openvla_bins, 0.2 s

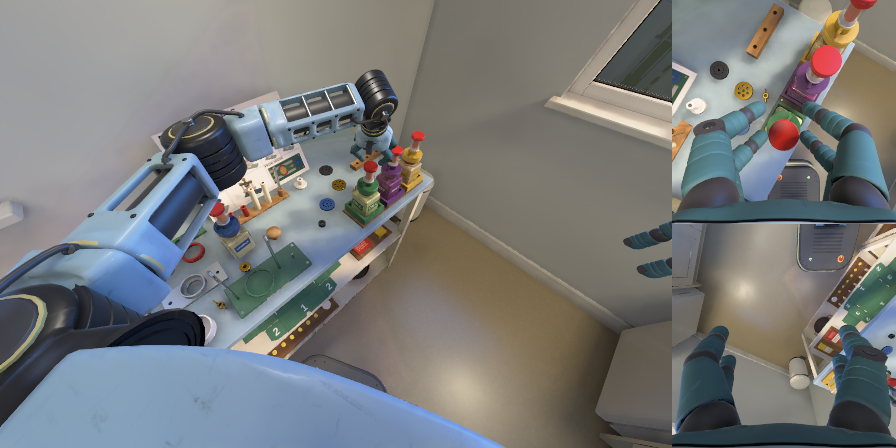R 408 49 235, 0 59 81, -95 -25 18, 112, tips 19 -66 131, 19 66 131, -19 66 131, -19 -66 131. L 105 -196 629, 15 16 98, 95 26 -19, 37, tips 19 27 131, 19 -27 131, -19 -27 131, -19 26 131. Base. Head 18 54. Camera 632, 0 -59 -81

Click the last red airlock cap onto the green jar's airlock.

128 128 128 128 128 128 255 128 128 128 128 128 128 128 128 128 128 128 128 128 128 129 117 125 130 66 128 125 127 128 131 127 128 131 127 128 126 128 128 128 128 128 128
